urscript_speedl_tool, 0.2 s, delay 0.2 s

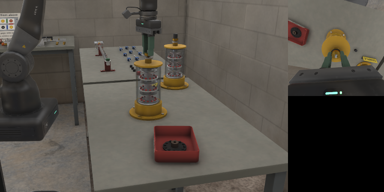R 15 221 1117, 0 100 0, -51 0 86, 27. Base. Camera 475, 0 34 94, 100 0 0

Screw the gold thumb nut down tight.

speedl(in_tool([0.001, 0.001, 0.002, 0.01, 0.00, 2.03]), a=5)
rq_move(213)
set_base([0.000, 0.000, 0.00])
